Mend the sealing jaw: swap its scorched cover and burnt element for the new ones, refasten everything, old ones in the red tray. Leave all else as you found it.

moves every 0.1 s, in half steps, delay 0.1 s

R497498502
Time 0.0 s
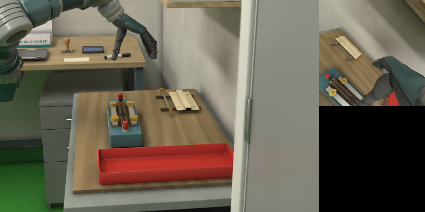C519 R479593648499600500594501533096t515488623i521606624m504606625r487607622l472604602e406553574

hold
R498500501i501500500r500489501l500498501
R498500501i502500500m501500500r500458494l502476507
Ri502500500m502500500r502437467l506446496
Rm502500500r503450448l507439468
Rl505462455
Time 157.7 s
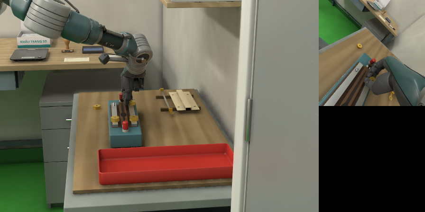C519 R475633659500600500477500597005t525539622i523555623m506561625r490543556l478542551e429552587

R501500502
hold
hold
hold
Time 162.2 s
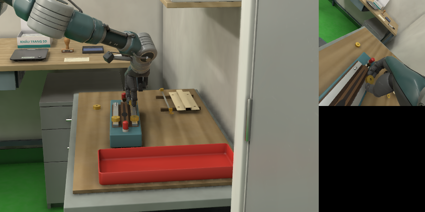C519 R478632659499600500477500597021t515528625i524563625m506564625r490540566l479540560e430552588

Rt501509498i500499499m500498499r500500499l500500499
R498500501t501512497i499498499m500496499r500500497l500500497
R498500501500496500500t500507498i500498499m500498499l501500497
R497500502500464500500i499497499m500497499r500500497
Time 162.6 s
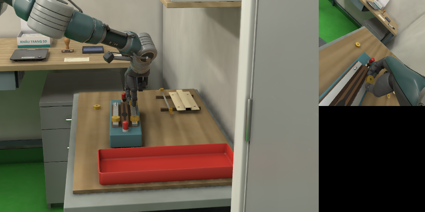C519 R478633659499600500477500597019t515530624i524563625m506564625r490540565l478540559e430552588

R497500502500428500500t500507499i499496499m500496499r500500497l501501498
R498500504500410500500t501509498l500500498e551508574
R498498504500410500500t501510497i500495498m500495498r500500497l500500498
R497498502500438500500t501512496r500500497l500500498
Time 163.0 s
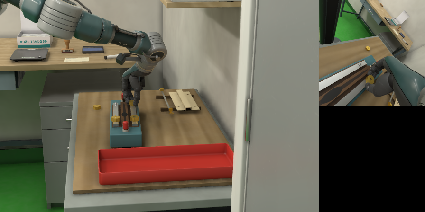C519 R478633659500600500439500579019t515529624i523562625m506564625r490540561l479540556e436553597

R497498502498474501500t500513496m500495498l500501498
Rr500501497l500501498
Rl500501498
R497498502500500500500t500512497
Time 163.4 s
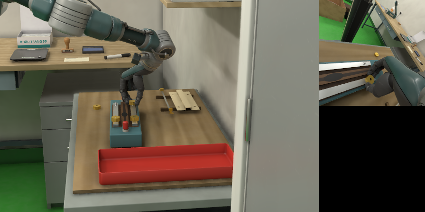C519 R478633659499600500420500559018t516530624i524562624m506563625r490541558l479541553e440554604

R497492502i499496499r499501499l500501499
R497486502
R498478501
R498476501t501511497r500501499
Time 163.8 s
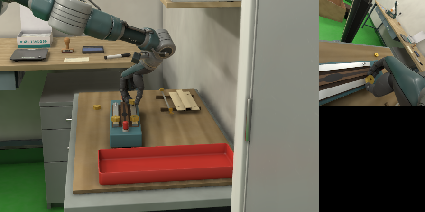C519 R478631659499600500420499559018t515530624i524562625m506563625r490542557l478542551e440553603

R498482501
hold
hold
hold
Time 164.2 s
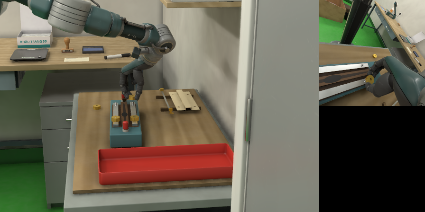C519 R478628659499600500420499559018t515530624i524562625m506564625r490543556l478542551e440552602

hold
R506496506500514500500
R517494511499528498500
R531498515499548498500e497500495
R540508521501564497500e495502492
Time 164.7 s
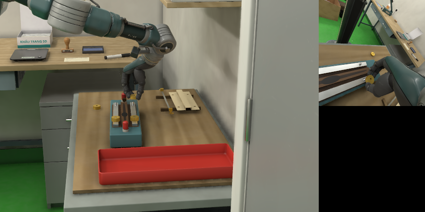C519 R480628660499600500426500567018t515530624i524562625m506564625r490543556l478542551e439552602

R547532524501570497500e496516501
R544558524501568497500e493530507
R536562519502556496500
R527554516501542494500
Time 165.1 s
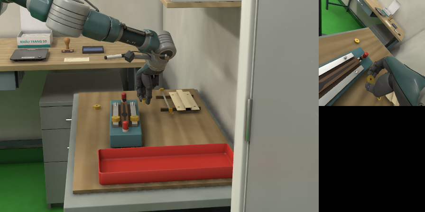C519 R489634664500600499465501594018t515530624i524562625m506564625r490543556l478542551e439555602

R517540511499528496500
R507530507499516498500
R501524504
R497520502
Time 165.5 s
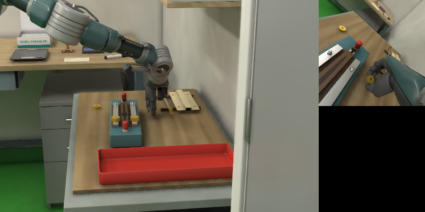C519 R494644666502600499487501599018t515530624i524562625m506564625r490543556l478542551e438560604

R496512501
R498504501t501508498i499497499m500496498
Rt500503500i500499500m500499500
Rt500499500i500501500m500501500
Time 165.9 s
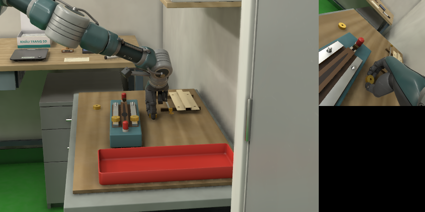C519 R494647666502600499487501599018t516530624i524562625m506564625r490543556l478542551e437562605

Rt500499500i500502500m500501500
R497502499t500498500i500502500m500502500
Rt500497500i500503500m500502500
Rt499493500i500506500m500505500r500499501l500499501
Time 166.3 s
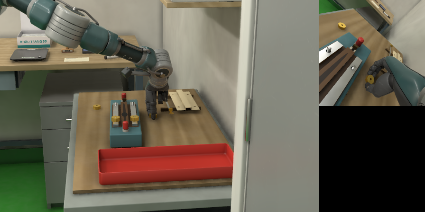C519 R494647667502600499487501599021t516529624i524564625m506566625r490543556l478542551e438562605

Rt499492500i500508501r500497503l500500503
Rt499492500i500508501r500498506l500499504
Rt499494500i500507501m500502500l501497504
Rt500499500i500507501r500500503l501498504
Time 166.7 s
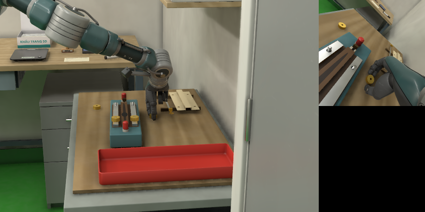C519 R494647666502600499487501599033t515522624i524568625m506570625r490540559l478541554e437562605

R497502502500500500500t500502500i500507501r500500502
Rr500500502
Rr500500502l500500502
Ri500505501r500500502
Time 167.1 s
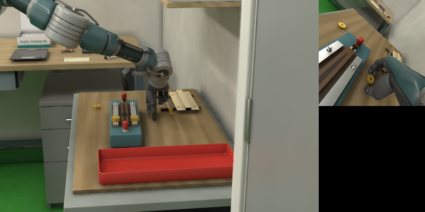C519 R494646666502600500488501599035t515522624i523572625m506571625r490540564l478539558e437562605

R495498503r500500502
R496482501500502500500i500504501
R495462496500508500500
R492452481499534498500i500497500e482462443
R486458468500560500500i500496499e470452424
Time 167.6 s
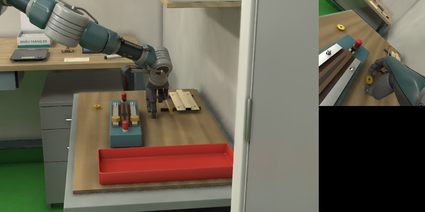C519 R494643666502600500490500599037t515522624i523576626m506571625r490540566l478539559e437560602

R485466462502570499500i500496499e466448427
R487472466503568501500e477442446
R489476472503564501500e484438460
R491478475501556502500e490444473
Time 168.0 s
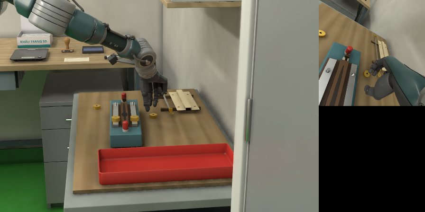C519 R491636658502600499535500594035t515522624i523572625m506571625r490540566l478539559e431548588

R487482477501550502500e484470475
R487484477501548502500e471502471
R486486475501552502500e454532463
R486488468501564502500e445552464
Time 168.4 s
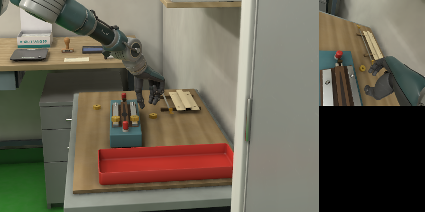C519 R489632653500600500567500574035t515522624i523572625m506571625r490540566l478539559e427541582

R487490458500576500500e450550471
R488490456499584498500
R488488456499590498500
R486490454500592500500
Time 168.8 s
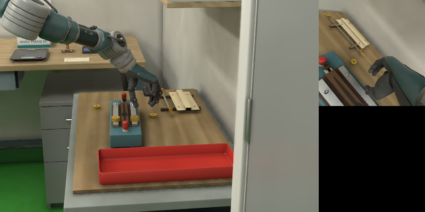C519 R487630645500600500595500531035t515522624i523572625m506571625r490540566l478539559e417550576

R485490452500592500500
R484492453500592500500e510514512
R484492453500592500500e516512518
R482492454499590503500e519514521
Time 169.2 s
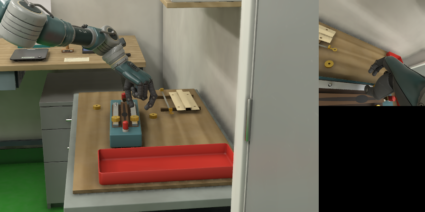C519 R484627634500600501594500465035t515522624i523572625m506571625r490540566l478539559e416555576

R483494456499586503500e520516523
R487506470499564503500
R492518484499538503500
R494516494499518503500
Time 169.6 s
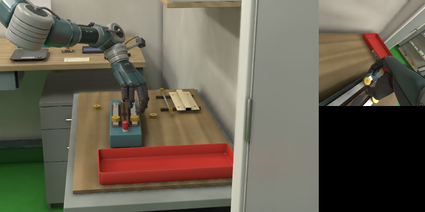C519 R481627625500600501558501419035t515522624i523572625m506571625r490540566l478539559e419558580

R497506499498506501500
hold
hold
R497506502
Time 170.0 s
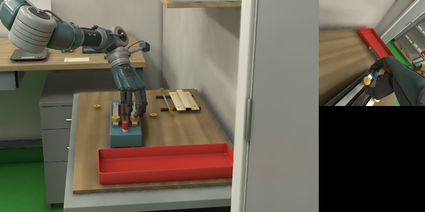C519 R481629624499600500552501414035t515522624i523572625m506571625r490540566l478539559e420559581

R497514502
R498518501
R499516503
R499510503
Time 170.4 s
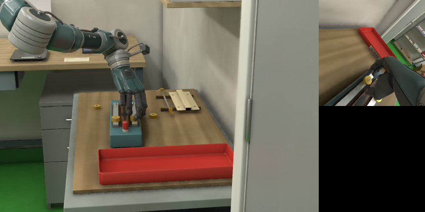C519 R481631624499600500552501415035t515522624i523572625m506571625r490540566l478539559e420560582

hold
hold
Rt500501500i500498500m500498500
Rt500504500i500496500m500496500
Rm500496500
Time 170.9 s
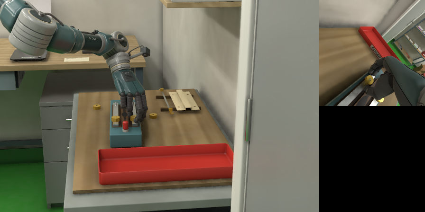C519 R481633624499600500552501415033t515523624i523571625m506570625r490540566l478539559e420561582

Ri500496500m500496500
Rt500503500i500496500m500496500
Ri500496500m500496500
Rt500503500i500496500m500496500
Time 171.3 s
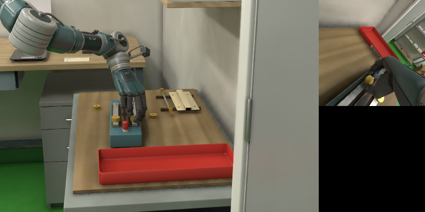C519 R481633624499600500552501415024t515527624i523565625m506565625r490540566l478539559e420561582

Rt500501500i500496500m500496500
Rt500498500i500496500m499500500
Rt500504499i500499499m500498499
Rt501515496i499495498m500494497r500501498l501500498
Rt502520494i499492497m500491496r500500497
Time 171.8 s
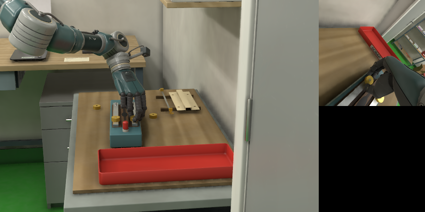C519 R481633624499600500552501415021t515527624i524562625m506563625r490540566l478539559e420561582

R497498502500494500500t501515496i499493498m500493497r500500497l501501497
R498498501500454500500t501516496i499492498m499491497r500500497
R498498501500412500500t501517495r500500497l501500498
R497498502502390499500r500500497l500500498e444450441
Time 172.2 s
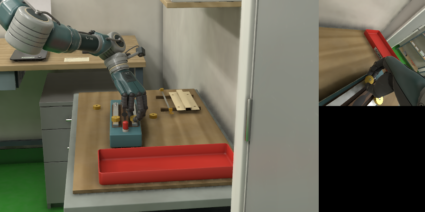C519 R481633624498600500569501428018t515529624i524561625m506562625r490540562l479540556e418560580

R497498502501394497500t502520493i498491497m500491496r500500497l500500498
R497498502501432497500t502523492i498489496m500489495l500500498
R499498503500474500500t501524492r500501497l500501498
R499498503500494500500t501523492l500501498
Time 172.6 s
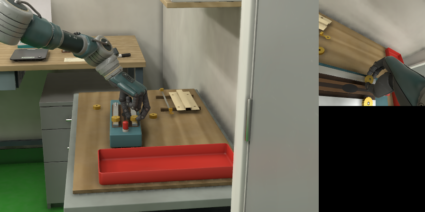C519 R481633624499600500598501480017t516530624i524562625m506561625r490540559l479540553e408551570

hold
Rr499501499l500501499
hold
hold
Rr500502499
R499500503
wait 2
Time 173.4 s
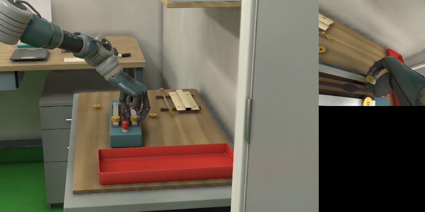C519 R481633624499600500598501481016t516530624i524561625m506561625r490543556l478542551e408551570

R499500503500458500500t500521492
R499500503500418500500t500520493i498490497m500490496
R498500504500410500500t501519494i498492497m500491496
R498500504500422500500e502460492
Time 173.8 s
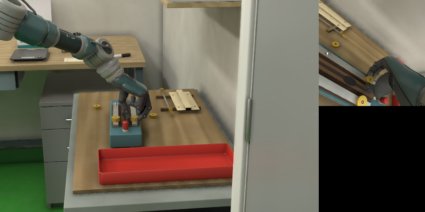C519 R481633624499600500598501517017t515530624i524561625m506561625r490543556l478542551e405548568

R498500504500436500500t501518494
R497500502502446499500
R497500502502452499500
R498500501500454500500i499493498m500492497
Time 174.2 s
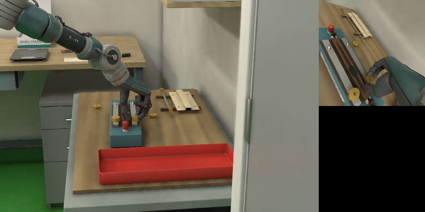C519 R481633625499600500581501558017t515529624i524561625m505561625r490543556l478542551e407541567

R498500501499452498500t500518495
R498500504500446500500e502530506
R498500504500438500500
R498500504500420500500e519546521
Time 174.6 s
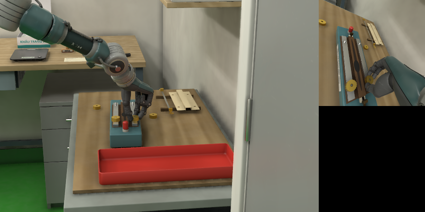C519 R481633624499600500555501583017t516529624i524561625m505561625r490543556l478542551e408543568

R498500504500408500500
R498500504503434501500
R498500504501472502500
R495500503500492500500
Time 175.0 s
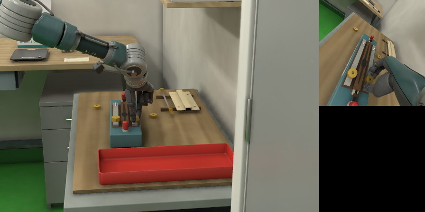C519 R481633624500600501509499600017t516529624i524561625m505561625r490543556l478542551e414550573

hold
hold
R497500502498456501500
R497500502498410501500t498517494m501493497
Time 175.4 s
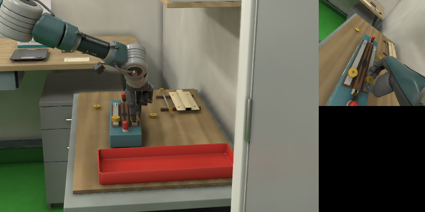C519 R481633624500600500504500600017t515530624i524561625m505561625r490543556l478542551e414550574

R498500504498388501500t499515495e577518574
R496500505500386500500
R497500502500386500500m500493497
R496500501498388501500t499511497i498495498m500495498e558500574
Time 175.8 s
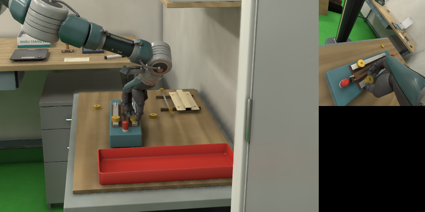C519 R481633624500600501432499573017t515529624i524561625m507561625r490543556l478542551e427554586

R496500501497388499500t500504499i499498499m500498499
R496500501498402501500t500499500i500501500m500501500
R497500502498476501500i500501500
R497500502497558502500t499498500i500501500m500502500e486504483
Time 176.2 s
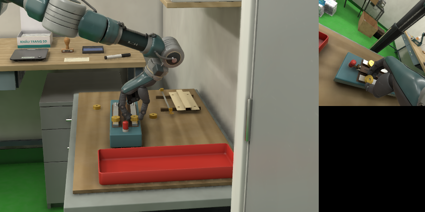C519 R481633625500600502401500511020t516528624i524563625m507563625r490543556l478542551e437553598

R496500501498602501500t499498500i500501500m500502500
R496500501500610500500t500495500i500505500m500506500r500499501l500499501
R496500501500610500500i500507500r500499502l500500503e442500430
R497500502500612500500i499507500m500504500r500498506l501498505
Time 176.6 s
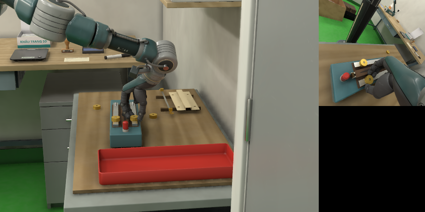C519 R481633624500600500432499573027t515524624i524566625m507567625r490543556l478541552e431554590

R497500502500612500500t500501500i499505500r500499504l500499503
R498498501499610498500t500501500i499503501r500499507l501498504e428480435
R498498501499608498500i500500501r500499505
R497500502500604500500i500498500r500499503l501499503
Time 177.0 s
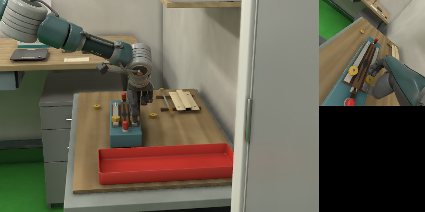C519 R481633625499600499506501600032t515524624i523572625m507570625r490541563l478539557e416551576

R495500503500588500500r500500502
R497500502499570498500r500500501
R498500501499558498500i500499500
R497500502500554500500
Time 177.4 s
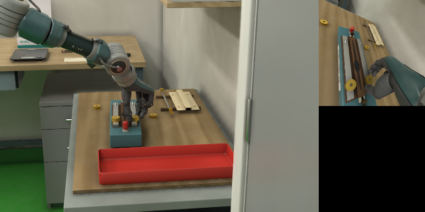C519 R481633625499600499562501579031t514524624i523570625m507570625r490540566l479539559e407546568

R493498504500552500500
R493500504500552500500
R495500503500554500500
R497500502500562500500e486532500
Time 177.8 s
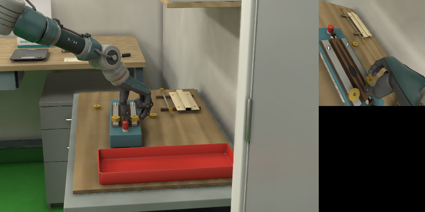C519 R481633625499600500586501550030t515524624i523569625m507570625r490540566l479539559e405544567

R498500501499574498500t500502500i500498500m500497500
R500500500499590498500t500504500i500496500m500495500
R501500502499602498500
R501500502499608498500t501503500i500496500m500495500
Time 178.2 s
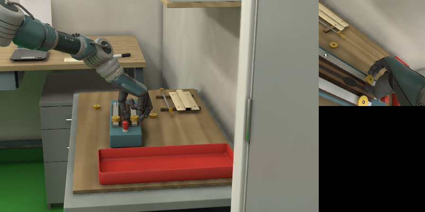C519 R481633625499600501600501495025t514527624i523567625m507566625r490540566l479539559e403552568

R500500500500612500500t501503500i500496500m500495500
R497500499498612501500t501499500i500496500m500495500e557552561
R497498502498602501500t501499500i500496500m500501500
R498498504498564501500i500496500
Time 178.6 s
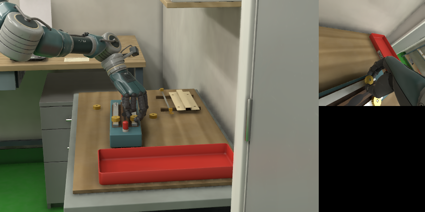C519 R481633624500600501567501426021t514526624i523562625m507562626r490540566l479539559e412563578

Ri500495500
Rt500504500i500499500m500497499
Rt501510498i499496498m499493498r500500498l500501499
R497500502498490501500t501515496i499494497m499491497r500500497l501500497
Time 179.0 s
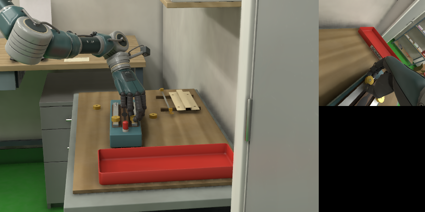C519 R481633624500600501552501414020t515527624i524560626m507563625r490540566l479539559e416567583

R497500502498450501500t501516496i498492497m499491497l501500497
R497500502500410500500t501516495i498491497m500491496r500500497l501500497
R497498502500392500500t500511497i499494498m500493498r500500497e448444439
R497500502500390500500t499512497i499493498r500500497l500500498
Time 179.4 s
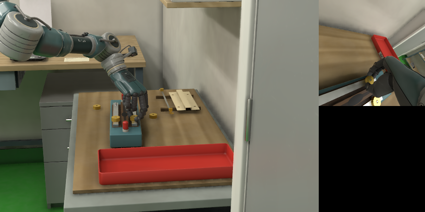C519 R481633624499600500583501444017t516529624i523560625m506562625r490540562l479539556e412563577

R497500502500390500500t499514496i499492497m500492497r500500497l500500498
R497500502501394502500t499516495i499491497m500491496l500501498
R497500502501406502500r500501497l500501498
R497500502502420499500e500458488
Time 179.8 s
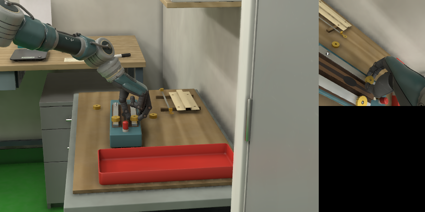C519 R481633625498600499598502518017t516529624i524560625m506562625r490540559l479540553e403552568

R498500501502434499500l500501499
R497500499502444499500i498492498r499501499l500501499
R497500499502448499500
R500500500500448500500
